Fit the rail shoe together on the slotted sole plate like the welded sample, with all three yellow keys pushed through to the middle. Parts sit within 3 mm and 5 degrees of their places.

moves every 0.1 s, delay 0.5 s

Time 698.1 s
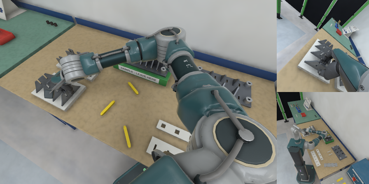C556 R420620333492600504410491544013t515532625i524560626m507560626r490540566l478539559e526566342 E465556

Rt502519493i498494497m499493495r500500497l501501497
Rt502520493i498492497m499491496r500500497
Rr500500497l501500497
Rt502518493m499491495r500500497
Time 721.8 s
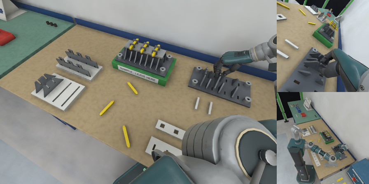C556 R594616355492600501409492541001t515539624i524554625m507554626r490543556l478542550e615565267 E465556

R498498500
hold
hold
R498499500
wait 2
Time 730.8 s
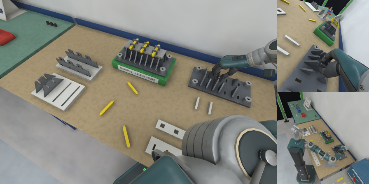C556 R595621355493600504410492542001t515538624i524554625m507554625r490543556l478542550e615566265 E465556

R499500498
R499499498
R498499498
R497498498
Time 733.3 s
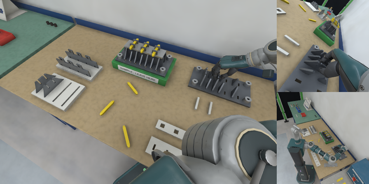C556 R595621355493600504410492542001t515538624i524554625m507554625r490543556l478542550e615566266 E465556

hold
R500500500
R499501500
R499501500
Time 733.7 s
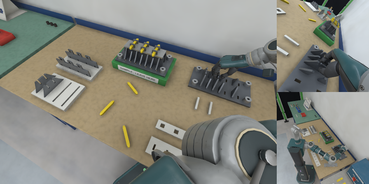C556 R595621356493600503410493542001t516538624i524554625m507554626r490543556l478542550e615566266 E465556

R499501500
R500501500
hold
R499501500
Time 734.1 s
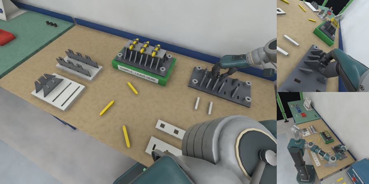C556 R595621356493600503410492542001t516538624i524554625m507554626r490543556l478542550e615566266 E465556

R499502500
hold
R499501500
R499501499
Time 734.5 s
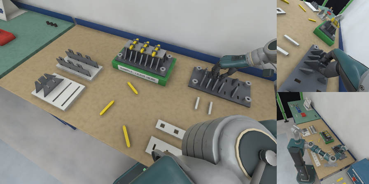C556 R595622356493600504410492542001t516538624i524554625m507554626r490543556l478542550e615566267 E465556

hold
hold
R500499500
R501499499
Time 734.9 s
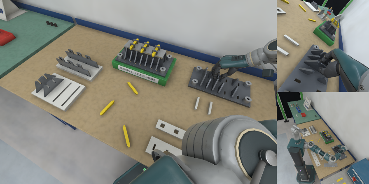C556 R595622356493600504410492542001t516538624i524554625m507554626r490543556l478542550e615566267 E465556

R501499499
R500498498
R499498499
R498499500
R498500500
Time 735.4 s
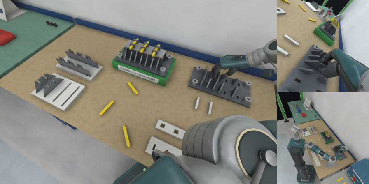C556 R596621356493600504410492542001t516538624i524554625m507554626r490543556l478542550e615566266 E465556

R499501500
hold
R499502499
R500501498
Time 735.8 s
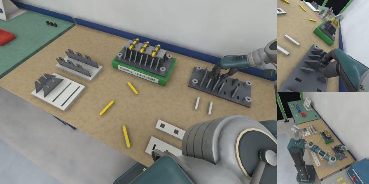C556 R596621355493600504410492542001t516538624i524554625m507554626r490543556l478542550e615566266 E465556

R500500498
R499499498
R498500499
hold
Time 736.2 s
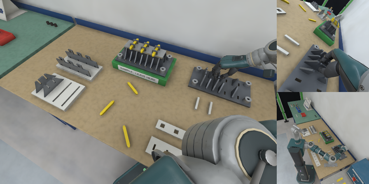C556 R596622356493600504410492542001t515538624i524554625m507554626r490543556l478542550e615566266 E465556

hold
R499501499
hold
R498499497
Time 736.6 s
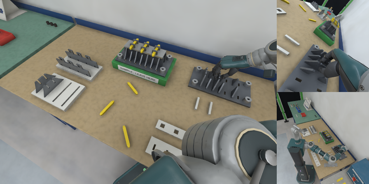C556 R596621355493600504410492542001t515538624i524554625m507554626r490543556l478542550e615566265 E465556

hold
R498499497
R497498497
R497498498
R498499499
R499500500
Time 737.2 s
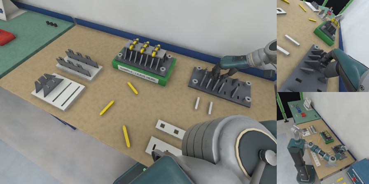C556 R595621355493600504410492542001t515538624i524554625m507554626r490543556l478542550e615566265 E465556

R499501500
R499501499
R498501498
R497500497
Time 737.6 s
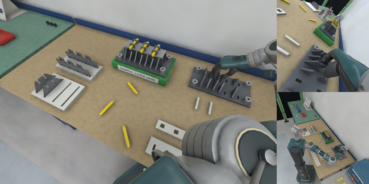C556 R595621355494600504410492542001t515538624i524554625m507554626r490543556l478542550e615565265 E465556

R496499497
R498498499
R499499499499500500500
R499500499
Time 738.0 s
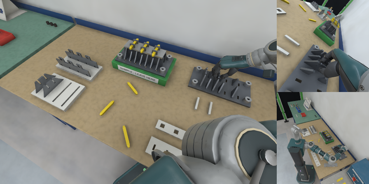C556 R595622355493600504410492542001t515538624i524554625m507554626r490543556l478542550e615566265 E465556

R499501499
hold
hold
R497500499
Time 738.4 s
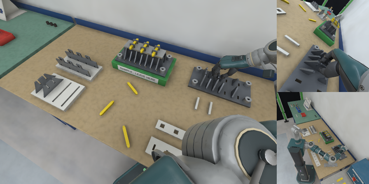C556 R595621355494600503410493542001t515538624i524554625m507554626r490543556l478542550e615565265 E465556

R497499499
R498500500
R499500500
hold
R499501500
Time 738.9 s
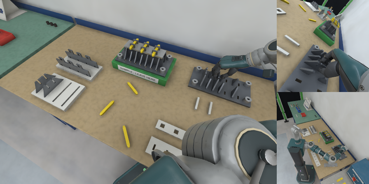C556 R595622355493600503410493542001t515538624i524554625m507554625r490543556l478542550e615565266 E465556

R498500499
R497499500
R496499501
R496498500
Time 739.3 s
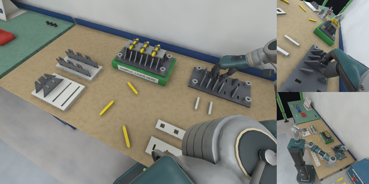C556 R595621355494600503410493542001t515538624i524554625m507554626r490543556l478542550e615565266 E465556

R498497500
R499498500
R499497501
R500497501
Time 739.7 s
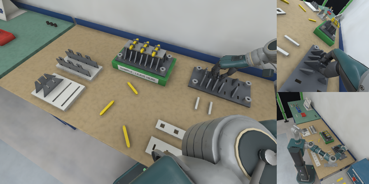C556 R594621355493600503410493542001t515538624i524554625m507554626r490543556l478542550e615565266 E465556

R500498501
R499500500
R499501500
R499501500
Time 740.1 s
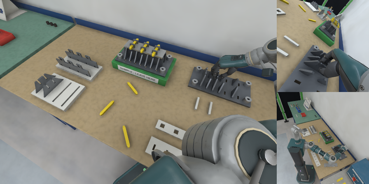C556 R594621356494600503410493542001t515538624i524554625m507554626r490543556l478542550e615565266 E465556

R499501500
R499501500
hold
R499501501
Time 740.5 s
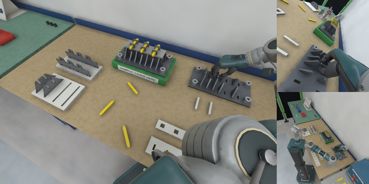C556 R595621356493600503410493542001t515538624i524554625m507554626r490543556l478542550e615565267 E465556

R499502500
hold
R499501500
hold
R499500500
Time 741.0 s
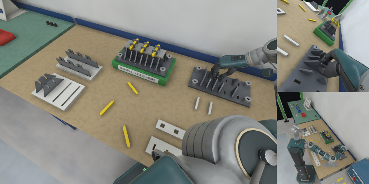C556 R595622356493600503410493542001t515538624i524554625m507554626r490543556l478542550e615565267 E465556

R500499500
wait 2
R499500499
R499501499
R499501500
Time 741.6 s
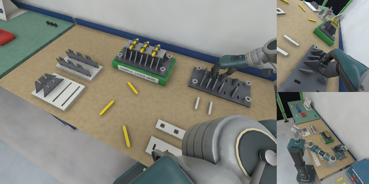C556 R595621356493600503410493542001t515538624i524554625m507554626r490543556l478542550e615565267 E465556

hold
R501500501
R501499501
R501499501
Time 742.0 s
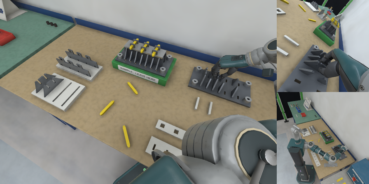C556 R595622356493600503410493542001t515538624i524554625m507554626r490543556l478542550e615565267 E465556

R501498501
R500498500
R499499500
R498501500
R499501500
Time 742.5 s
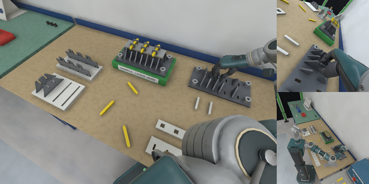C556 R595621356493600503410493542001t516538624i524554625m507554626r490543556l478542550e615565267 E465556

R499501500
R500501500
R501500500
R500499500
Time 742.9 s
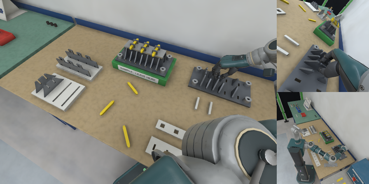C556 R595621356493600503410493542001t516538624i524554625m507554626r490543556l478542550e615565267 E465556

R499499500
R498500500
hold
R499501499
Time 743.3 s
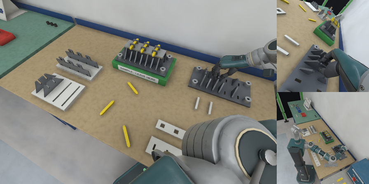C556 R596622356493600503410493542001t516538624i524554625m507554626r490543556l478542550e615565267 E465556

hold
R501500499
R501499498
hold
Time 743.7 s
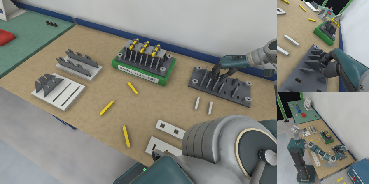C556 R595621356493600503410493542001t516538624i524554625m507554626r490543556l478542550e615565266 E465556

R499498497
R498498497
R497498498
R497497498
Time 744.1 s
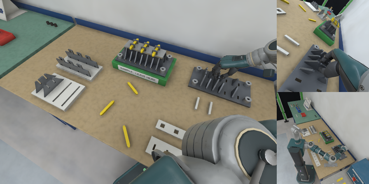C556 R596621355493600503410493542001t515538624i524554625m507554626r490543556l478542550e615565266 E465556

hold
R499499499
R500501500
hold
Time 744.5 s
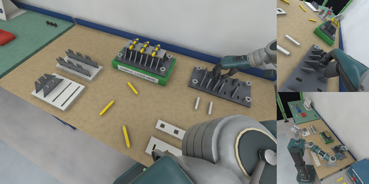C556 R596621355493600503410493542001t515538624i524554625m507554626r490543556l478542550e615565265 E465556

R499501499
hold
R497500498
hold
